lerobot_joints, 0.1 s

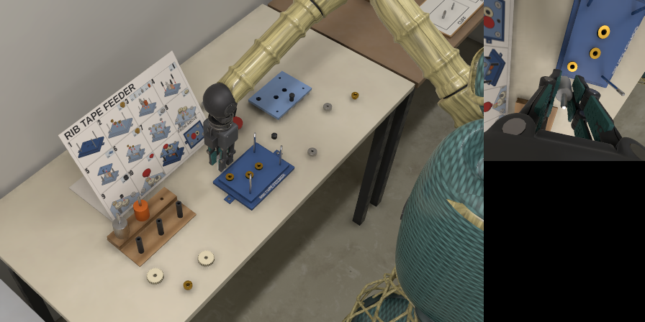R joints 123 18 54 102 -61 -63 -10, 707 31 122, 1 0 -100, -97 23 -1, 21. Torso joints 570. Base. Camera 154 985 1486, 28 -56 -78, -89 -46 0
{"j1.pos": 123.2, "j2.pos": 18.4, "j3.pos": 54.1, "j4.pos": 102.4, "j5.pos": -61.4, "j6.pos": -62.6, "j7.pos": -9.8, "grip.pos": 19, "t1.pos": 569.9, "forward.pos": 0.0, "left.pos": 0.0, "turn_left.pos": 0.0}

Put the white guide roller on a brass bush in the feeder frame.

{"j1.pos": 123.4, "j2.pos": 19.8, "j3.pos": 52.9, "j4.pos": 105.1, "j5.pos": -62.4, "j6.pos": -61.5, "j7.pos": -9.0, "grip.pos": 8, "t1.pos": 570.1, "forward.pos": 0.0, "left.pos": 0.0, "turn_left.pos": 0.0}
